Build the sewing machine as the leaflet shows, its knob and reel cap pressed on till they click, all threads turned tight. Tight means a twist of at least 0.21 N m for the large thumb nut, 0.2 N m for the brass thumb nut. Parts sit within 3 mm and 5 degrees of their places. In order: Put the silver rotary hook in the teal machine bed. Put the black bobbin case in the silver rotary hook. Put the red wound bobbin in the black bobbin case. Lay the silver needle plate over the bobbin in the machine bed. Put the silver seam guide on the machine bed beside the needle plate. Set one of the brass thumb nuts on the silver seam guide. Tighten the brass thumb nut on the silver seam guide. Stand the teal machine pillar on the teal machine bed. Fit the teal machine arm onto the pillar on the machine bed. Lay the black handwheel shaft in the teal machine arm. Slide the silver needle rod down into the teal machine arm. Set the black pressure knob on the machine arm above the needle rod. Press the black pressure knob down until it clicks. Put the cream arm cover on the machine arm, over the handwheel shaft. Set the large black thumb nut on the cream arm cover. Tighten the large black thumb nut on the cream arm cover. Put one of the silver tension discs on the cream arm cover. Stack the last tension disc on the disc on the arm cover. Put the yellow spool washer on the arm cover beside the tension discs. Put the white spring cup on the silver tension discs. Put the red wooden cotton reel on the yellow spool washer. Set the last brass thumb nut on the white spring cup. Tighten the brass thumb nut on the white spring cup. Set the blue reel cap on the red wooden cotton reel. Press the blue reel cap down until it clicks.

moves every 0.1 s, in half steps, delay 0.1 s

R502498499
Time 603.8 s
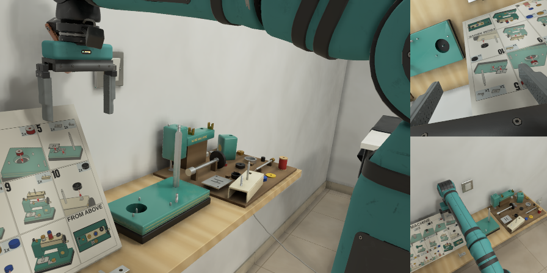C515 R447539406500600500436500423110

E510503
E536509
E569517
E597524
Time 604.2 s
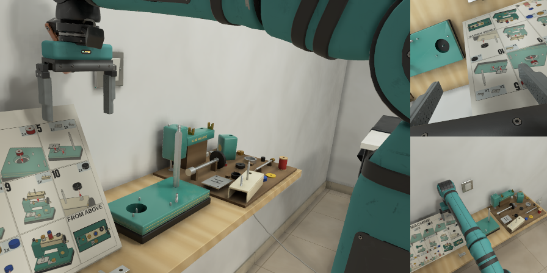C515 R447539406500600500436500423110

E608527
E598524
E569517
hold
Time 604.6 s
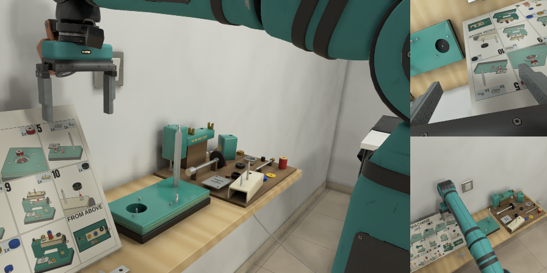C515 R447539406500600500436500423110

hold
hold
hold
hold
hold
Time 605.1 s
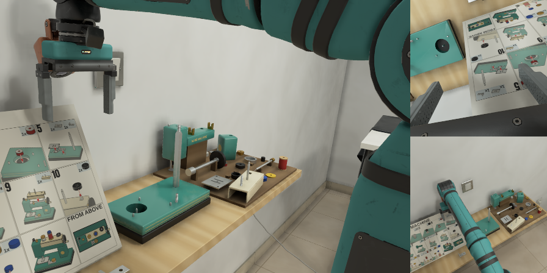C515 R447539406500600500436500423110

hold
E499497
E497491
E497489
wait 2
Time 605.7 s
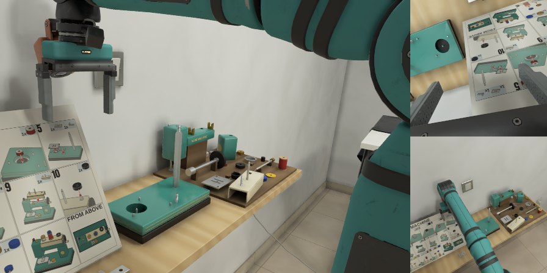C515 R447539406500600500436500423110

hold
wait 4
E506500
E528498
E561496
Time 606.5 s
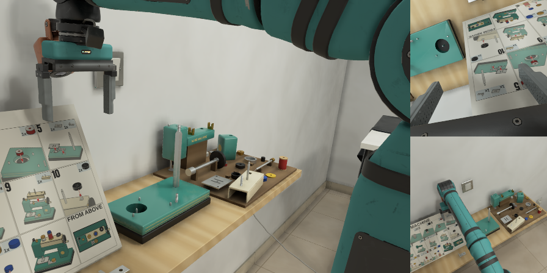C515 R447539406500600500436500423110

E595494
E619493
E627493
E618493
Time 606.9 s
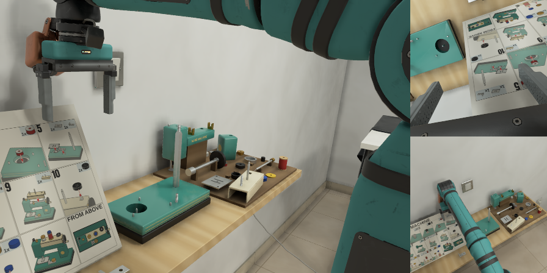C515 R447539406500600500436500423110

E592494
E556496
hold
hold
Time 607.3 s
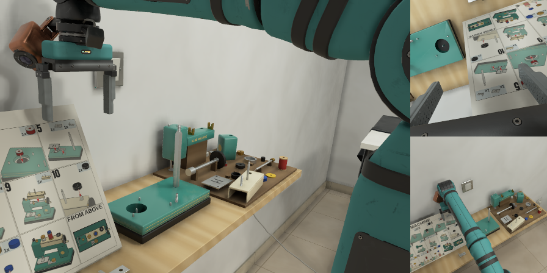C515 R447539406500600500436500423110

hold
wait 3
E497501
E480502
E449503
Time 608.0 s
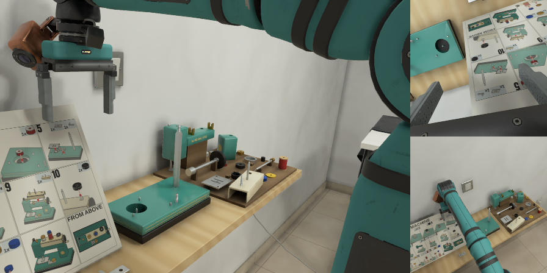C515 R447539406500600500436500423110

E415505
E387507
E374508
E377508
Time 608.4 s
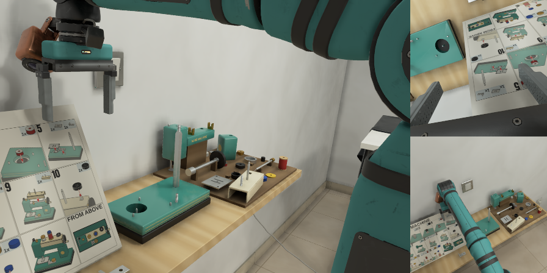C515 R447539406500600500436500423110

E398506
E433504
hold
hold
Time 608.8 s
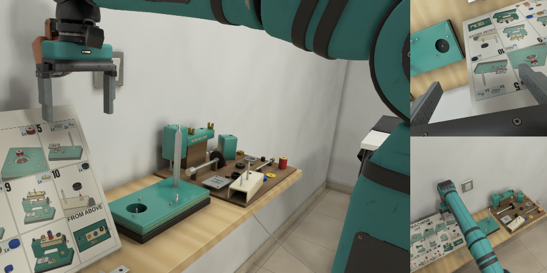C515 R447539406500600500436500423110

hold
hold
hold
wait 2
B500497500
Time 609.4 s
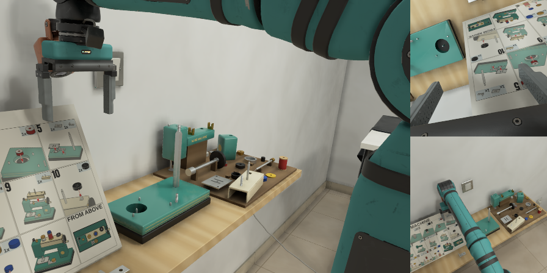C515 R447539406500600500436500423110

B500490500
B500481500
B500472500
B500464500
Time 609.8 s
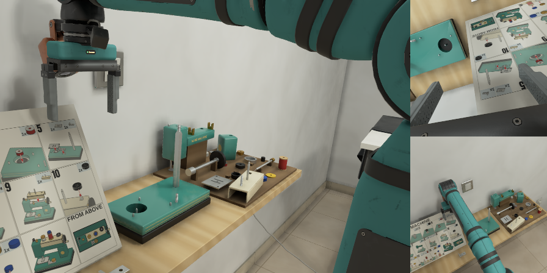C515 R450539410500600500436500423110

B501456500
B501449500
B501444501
B500439501
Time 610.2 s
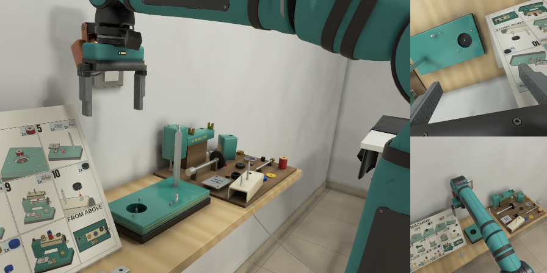C515 R462539425500600500436500423110

B500435500
B500431500
B501429500
B501428500
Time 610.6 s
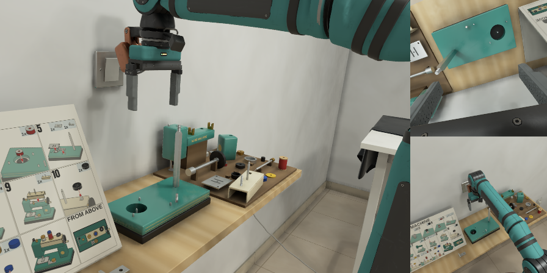C515 R478539444500600500436500423110

B500428500
B500429500
B500432500
B501435501
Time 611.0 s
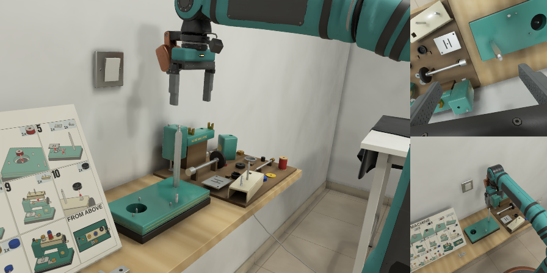C515 R500539471500600500436500423110

B501439501
B501445500
B500451500
B500458500
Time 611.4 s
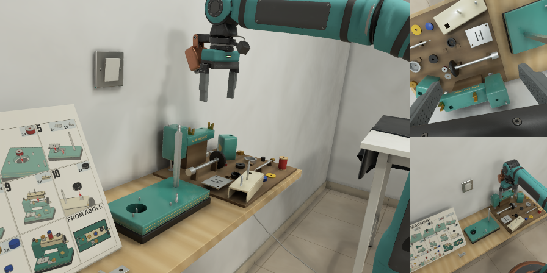C515 R514539488500600500436500423110

B500465500
B500474500
B500482500
B500491500
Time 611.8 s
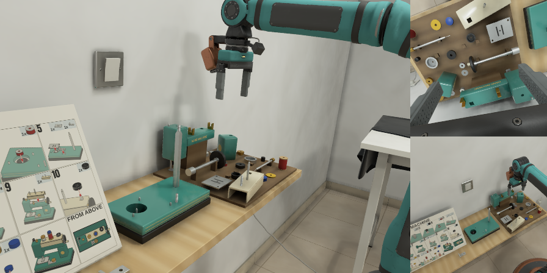C515 R523539500500600500436500423110

hold
hold
hold
hold
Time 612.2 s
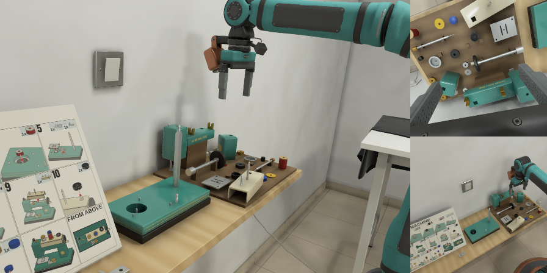C515 R525539501500600500436500423110

R503500500500500500460
R508510509500500500460
R515526521501500502460
R527550540504500505471
